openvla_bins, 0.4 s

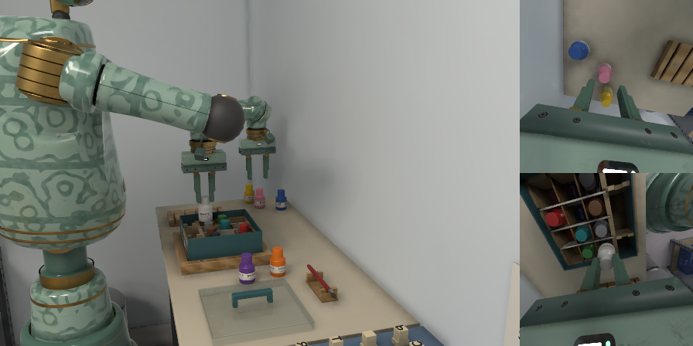R -142 63 1287, 1 97 24, -97 7 -25, 23. L -7 8 1592, 2 97 24, -97 8 -24, 42. Base. Camera 1299, -2 -97 -24

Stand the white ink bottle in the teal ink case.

129 136 128 127 128 127 41 128 128 128 128 128 128 96 128 128 128
